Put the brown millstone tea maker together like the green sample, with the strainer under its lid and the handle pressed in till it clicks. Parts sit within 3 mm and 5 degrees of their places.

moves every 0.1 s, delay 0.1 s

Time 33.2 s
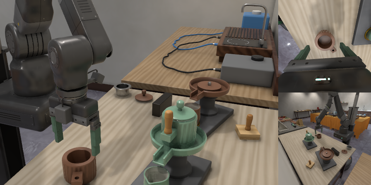C524 R463607407500600500587500451104e445471454

hold
R501499503
hold
hold
hold
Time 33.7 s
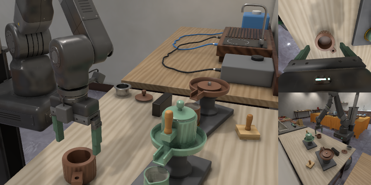C524 R463607407500600500587500451104e445471454

R500506501
R500513500
R500520500
R499523500
R499523501
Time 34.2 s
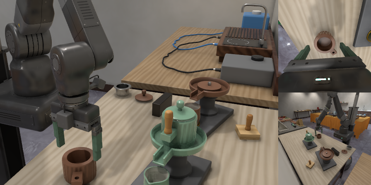C524 R463612407500600500587500451104e448474451

R500521501
R500515502
R500510501
R499505501
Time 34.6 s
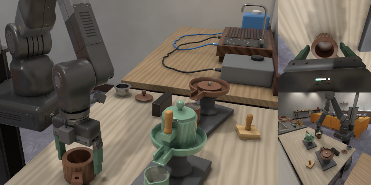C524 R463621407500600500587500451104e452479445

R499501501
hold
R500499501500500500460
R500499501500500500460
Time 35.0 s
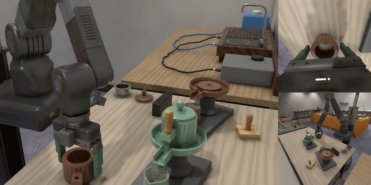C524 R463623407500600500587500451104e453480445

R499500501500500500460
hold
R500499501500500500460
R500499501500500500490
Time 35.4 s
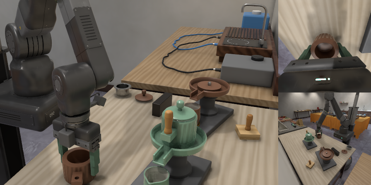C524 R463623407500600500587500451081e453480444

R500499501500500500490
R499499501500500500490
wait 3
R500499501
hold
hold
R501488502500501500500
R504476505500503500500
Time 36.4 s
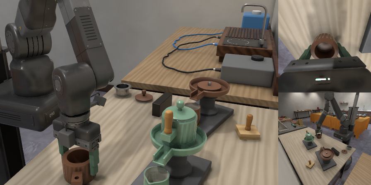C524 R463623407500600500587500450081e453480444

R514466513500505500500
R524463521500507500500
R532465527500508500500
R535470531500509499500
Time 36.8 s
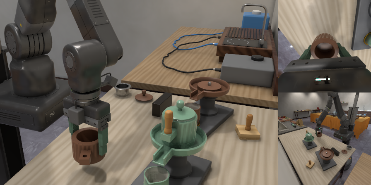C524 R471609413500600500582501443081e450473455

R538474533500509499500
R539477534500509500500
R540479534500509500500
R541480534500509499500
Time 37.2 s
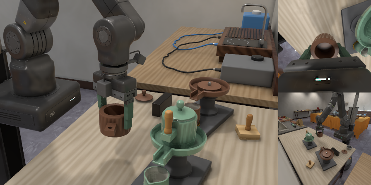C524 R487599427499600500574501433081e450467469

R541481535500509499500
R541483535500509500500
R541484535500509500500
R542485535500509500500
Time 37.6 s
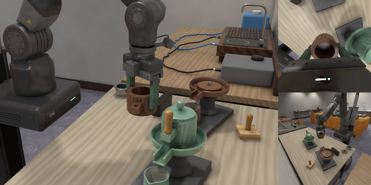C524 R505592442499600500564500423081e453466479

R542486535500509499500
R542488535500509499500
R542489535501509499500
R542490536501509500500
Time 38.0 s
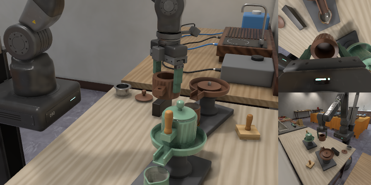C524 R523586457500600500553500415081e458467486

R542491536500508500500
R542492536500508499500
R542495535500509499500
R542498535500509500500
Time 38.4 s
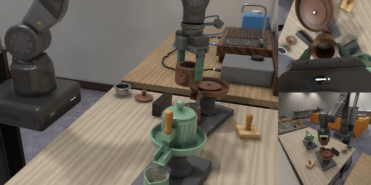C524 R541583472500600500542500409081e466472493

R539501533500508500500
R533503528500507499500
R524505520501506499500
R515505513501504499500
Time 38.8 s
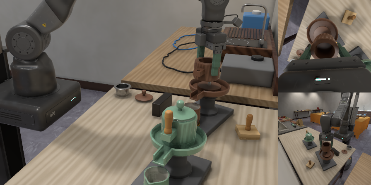C524 R557585485500600500531500405081e477479499

R507502506
hold
hold
R498498499
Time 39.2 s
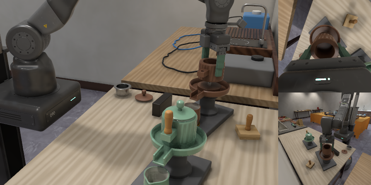C524 R560586488500600500529500404081e480482501

hold
hold
R498498499
R498498498
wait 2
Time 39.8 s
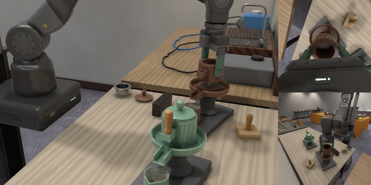C524 R560587488500600500529500404081e480482501

hold
R499502500
R499507500
R499510500
R498509500
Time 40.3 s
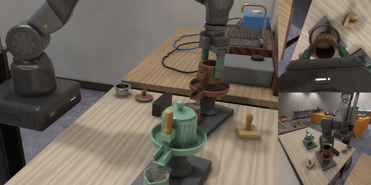C524 R560589488500600500529500404081e481483501

R498508500
R498507499
hold
hold
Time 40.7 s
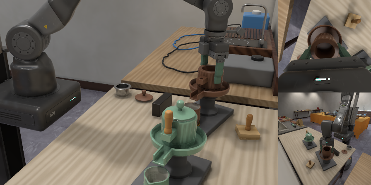C524 R560593488500600500529500404082e483484501

R499499500
hold
R499500500500500500517
hold
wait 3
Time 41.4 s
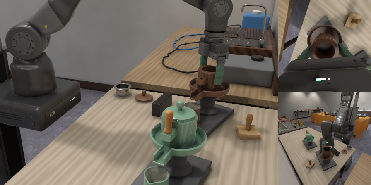C524 R560593488500600500529500404098e483484501

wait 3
R499489499
R498478499
R498470500
R496467502
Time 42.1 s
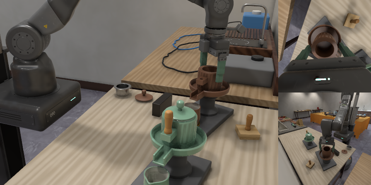C524 R560589488500600500529500404098e481483501

R487467508500501500500
R475471515500501500493
R464484521500501500500
R458499525500501500500
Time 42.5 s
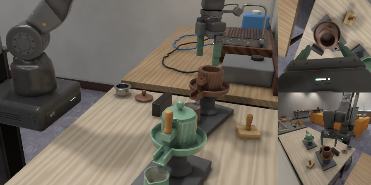C524 R555576491500600500528500404098e472475502

R456510526
R456515525500501501500
R458519525500502500500
R459521525
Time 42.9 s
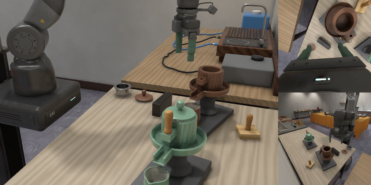C524 R537579502500600500526500404091e460468506

R458522524500501500500
R459522524
R460523524501501501500
R461524523
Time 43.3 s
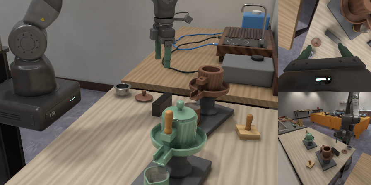C524 R519588512500600499525499403091e453465511

R460525523500501500500
R460526523500502500500
R461526523
R462525522
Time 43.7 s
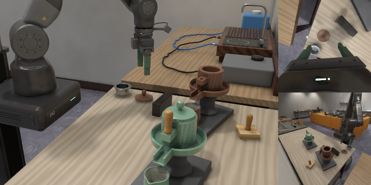C524 R502599523500600499523499403091e450465517

R465523520501501500500
R469520518
R477515513
R484509509
